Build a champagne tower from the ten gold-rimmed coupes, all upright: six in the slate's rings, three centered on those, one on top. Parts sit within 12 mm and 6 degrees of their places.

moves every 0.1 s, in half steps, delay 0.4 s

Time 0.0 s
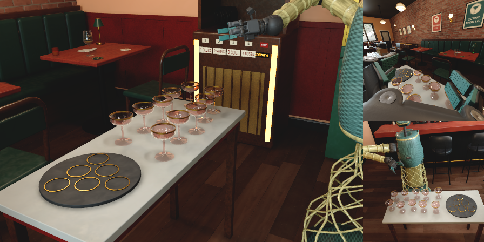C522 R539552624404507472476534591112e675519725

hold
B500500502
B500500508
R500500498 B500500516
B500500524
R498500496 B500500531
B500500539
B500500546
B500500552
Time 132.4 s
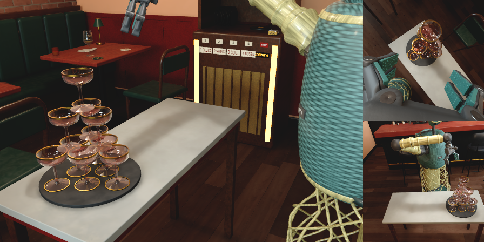C522 R458533509464593496488500599112e541489614

hold
hold
hold
hold
hold
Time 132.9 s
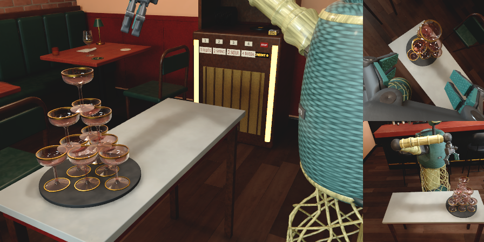C522 R458533509464593496488500599112e541489614

done
